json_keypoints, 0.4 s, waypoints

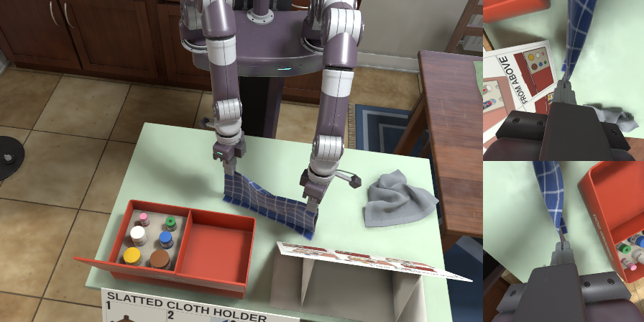R 458 -96 142, 16 4 -99, 87 -48 12, 2. L 578 132 141, 16 -2 -99, -87 46 -15, 2. Base. Camera 1152 -98 1155, -58 3 -81, 1 100 3
{"right": {"points": [438.8, -100.3, 260.6, 448.4, -90.4, 140.9, 467.8, -101.1, 143.6]}, "left": {"points": [558.3, 133.9, 259.3, 568.1, 136.7, 139.3, 587.2, 126.5, 142.6]}, "base": [0.0, 0.0, 0.000]}

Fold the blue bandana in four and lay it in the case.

{"right": {"points": [397.3, -77.9, 209.8, 401.4, -66.6, 89.8, 423.6, -78.9, 92.1]}, "left": {"points": [516.7, 155.9, 208.7, 523.7, 160.0, 88.6, 541.2, 150.6, 90.9]}, "base": [0.1, -0.1, 0.000]}
